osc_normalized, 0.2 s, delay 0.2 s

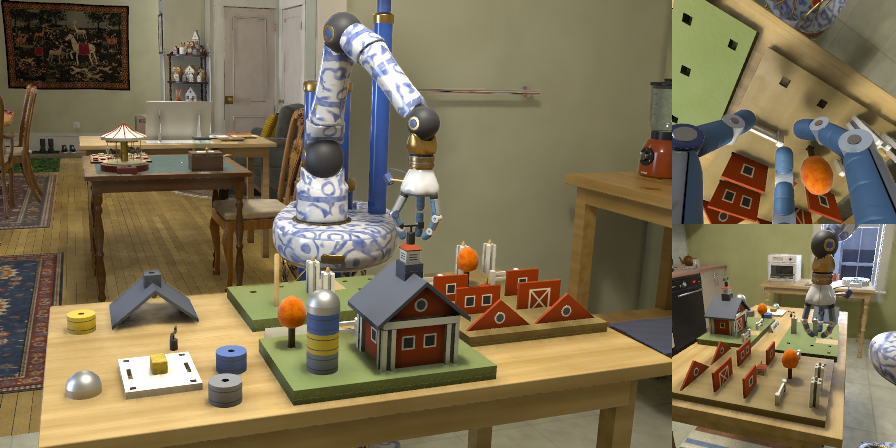R 343 236 117, 0 0 -100, -36 93 0, 35, tips 0 -38 147, 16 9 146, -17 10 147. Base. Camera 2021 96 488, -98 -3 -21, -3 100 2

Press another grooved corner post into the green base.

[-0.137, 0.240, -0.001, 0.000, 0.000, 0.000, 0.52, 0.000, 0.000, 0.000, 0.000, 0.000, 0.000, 0.000, 0.000, 0.000, 0.000, 0.000, 0.000]
